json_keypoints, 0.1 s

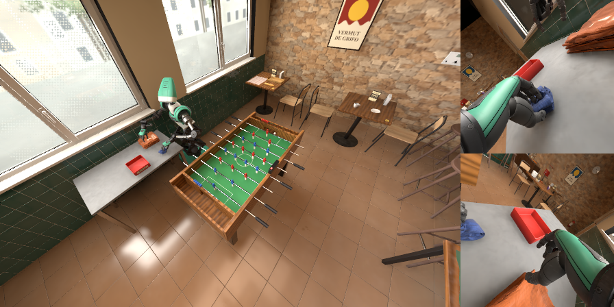R 529 -34 154, 17 13 -98, 75 63 21, 41, tips 15 8 125, 15 85 126, 6 44 75, -10 40 66, -21 39 59. L 401 162 38, 40 -10 -91, -89 22 -41, 26, tips 15 -26 124, 21 -67 125, 4 -67 125, -13 -67 121, -28 -69 109. Base. Camera 635 1816 1436, -41 -53 -74, -74 67 -6
{"right": {"points": [509.7, -50.0, 270.9, 506.5, -53.1, 147.1, 552.5, -14.7, 160.2], "thumb": [14.8, 7.8, 124.6], "index": [15.3, 84.8, 125.5], "middle": [6.2, 43.5, 74.6], "ring": [-10.0, 40.2, 65.9], "little": [-21.4, 39.1, 59.3]}, "left": {"points": [353.5, 174.3, 147.1, 380.7, 166.9, 28.2, 421.6, 156.9, 47.2], "thumb": [14.8, -25.9, 124.4], "index": [21.5, -67.0, 125.1], "middle": [4.3, -67.0, 125.1], "ring": [-12.9, -66.8, 121.4], "little": [-27.6, -68.9, 109.4]}, "base": [0.0, 0.0, 0.000]}

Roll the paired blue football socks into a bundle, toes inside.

{"right": {"points": [509.7, -50.1, 270.9, 506.5, -53.2, 147.1, 552.6, -14.8, 160.2], "thumb": [14.9, 7.7, 124.6], "index": [15.4, 85.0, 125.5], "little": [-20.7, 39.2, 59.0]}, "left": {"points": [351.5, 174.8, 147.8, 379.3, 167.3, 29.2, 418.9, 157.6, 47.5], "thumb": [14.5, -27.3, 124.3], "index": [20.7, -66.0, 125.0], "middle": [4.4, -66.5, 125.1], "ring": [-12.9, -66.9, 121.4], "little": [-28.0, -68.8, 109.7]}, "base": [-0.2, 0.1, 0.000]}
